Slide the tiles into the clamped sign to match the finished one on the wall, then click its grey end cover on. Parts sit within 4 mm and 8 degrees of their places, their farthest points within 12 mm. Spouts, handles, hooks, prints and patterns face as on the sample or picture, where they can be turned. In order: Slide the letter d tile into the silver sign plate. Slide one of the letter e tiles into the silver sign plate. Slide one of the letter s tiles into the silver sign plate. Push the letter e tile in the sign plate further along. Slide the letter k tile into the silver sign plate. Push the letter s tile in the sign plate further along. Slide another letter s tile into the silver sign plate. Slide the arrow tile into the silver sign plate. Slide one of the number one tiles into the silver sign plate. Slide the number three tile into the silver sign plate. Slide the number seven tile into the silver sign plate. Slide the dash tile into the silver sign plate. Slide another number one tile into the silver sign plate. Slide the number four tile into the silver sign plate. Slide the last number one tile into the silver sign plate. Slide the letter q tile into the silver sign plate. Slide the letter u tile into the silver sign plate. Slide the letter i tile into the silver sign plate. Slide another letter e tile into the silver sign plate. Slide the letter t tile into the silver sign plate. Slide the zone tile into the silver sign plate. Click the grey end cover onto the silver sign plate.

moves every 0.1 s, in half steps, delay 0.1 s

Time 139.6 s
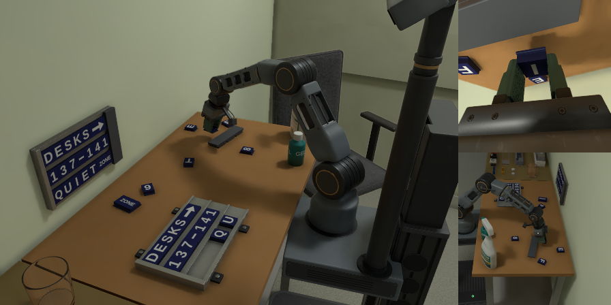C530 R482661579477595520437501422033e547585511

R523502376497492499500
R523500376497492499500
R523500376499490498500
R523502376499490498500
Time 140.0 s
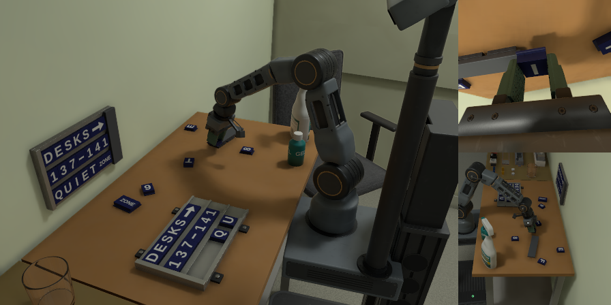C530 R487661552475595518443500418033e557575495

R521502376497490499500
R521500376497490499500
R523500376497492499500
R522500374497492499500
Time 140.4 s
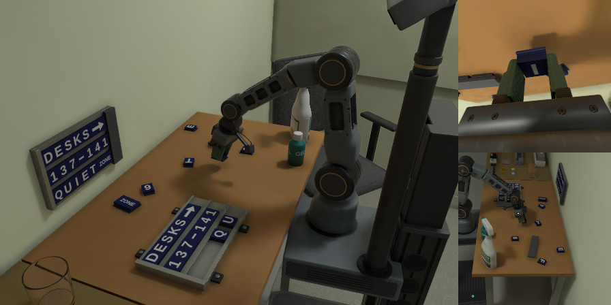C530 R492661525474595516449501414033e569571483

R522500374497490499500
R522500374497490499500
R522500374499490498500
R522502374499490498500
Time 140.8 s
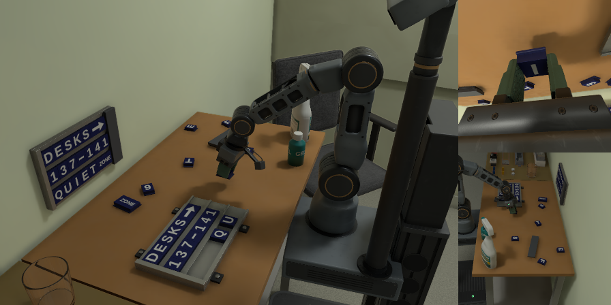C530 R497661498473595514455500411033e581571478

R523502376497492499500
R519504390497492499500
R517510407497494499500
R509514435499496498500
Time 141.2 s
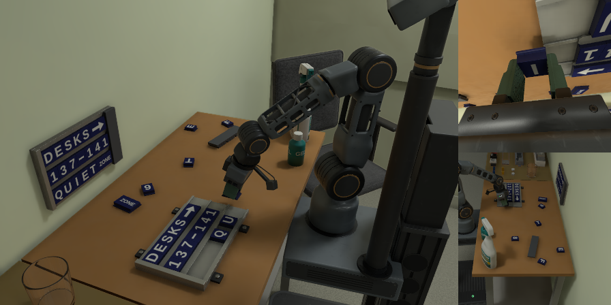C530 R502662473472595512461501408033e586571480

R505516465
R499512485
R498508494
R499504498
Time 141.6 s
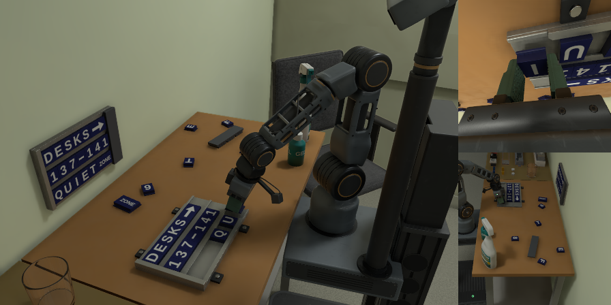C530 R503665463473595512462501407033e583571480

hold
hold
R500504500498498501500
R502510499
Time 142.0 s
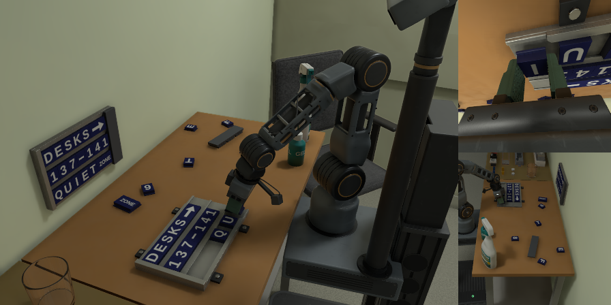C530 R503666463473596511462500407033e583571480

R502512499
R500510500
R500508500
R500506500
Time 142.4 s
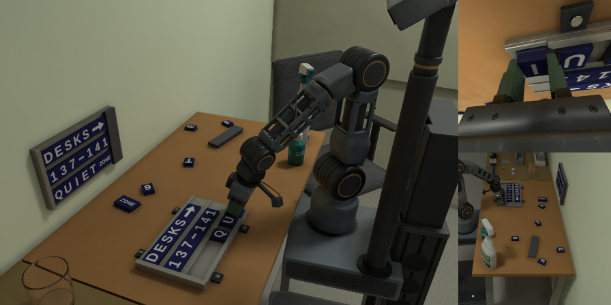C530 R503668463472596511463500407033e582571480

R499504496
R496500489
R492500475
R485500463
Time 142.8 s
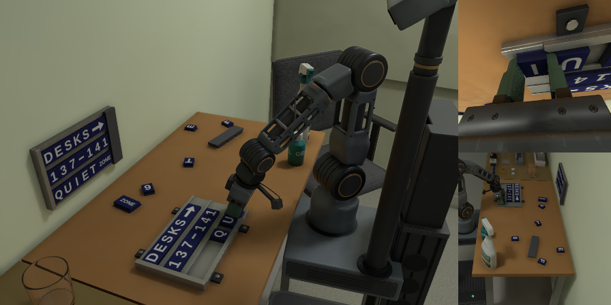C530 R503668461472596511463500407033e581571480

R483500457
R484500459500500500510
R490500470500500500505
R494500483
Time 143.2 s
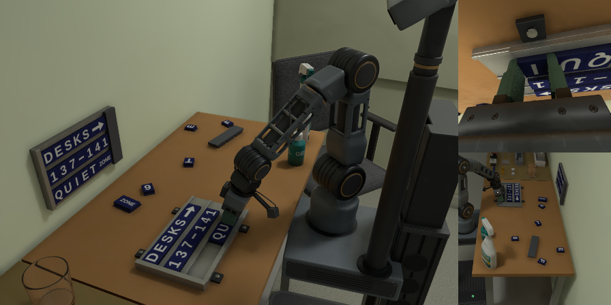C530 R499668453472595511463500407033e575571477

hold
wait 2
R500500500
hold
hold
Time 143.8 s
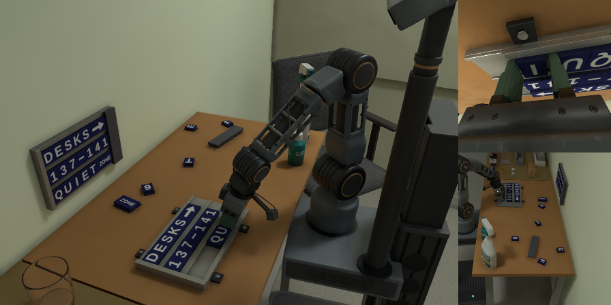C530 R499668451472596511463500407038e573571476

R500490500
R501480502
R498474507
R495474516500500500510
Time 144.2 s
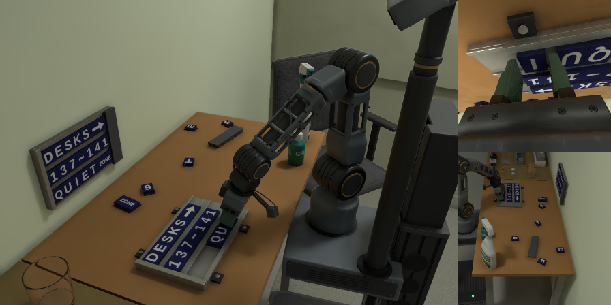C530 R499666452472595511463500407038e574571477

R489476542
R482480570
R476490597
R471496613
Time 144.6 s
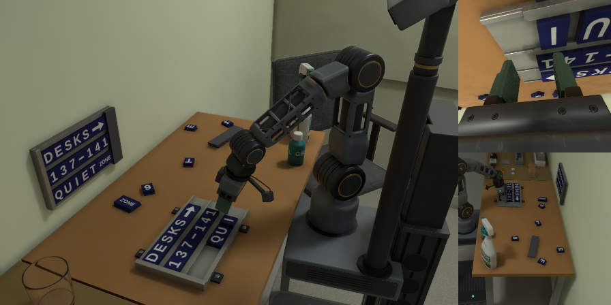C530 R496661463472596511463500407048e579571479

R470500622
R468500623
R468502623
R469502625
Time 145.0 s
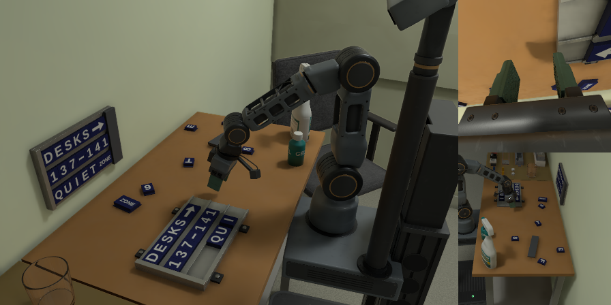C530 R490661488473596510463499407048e577571478

R470500627503500501500
R471500624
R470502622
R468502623
